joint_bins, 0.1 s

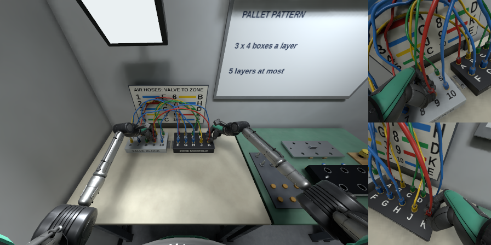R joints 35 30 -37 74 54 -51 21, 575 -148 68, -10 41 -91, 99 8 -7, 6, tips 16 35 124, 24 53 125, 6 59 125, -10 43 56, -22 42 51. L joints 23 13 -8 79 32 -61 4, 576 180 72, 0 -32 -95, -100 8 -2, 5, tips 15 -34 125, 25 -54 126, 6 -56 126, -11 -43 56, -22 -42 51. Torso joints 399. Base. Head 0 40. Camera 87 0 617, 76 0 -65, 0 -100 0

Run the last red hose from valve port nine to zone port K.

128 128 128 128 128 128 128 0 128 128 128 128 128 128 128 128 128 128 128 128 128 128 128 128 128 129 127 130 129 127 0 128 128 128 128 128 128 128 128 128 128 128 128 128 128 128 128 128 128 128 128 128
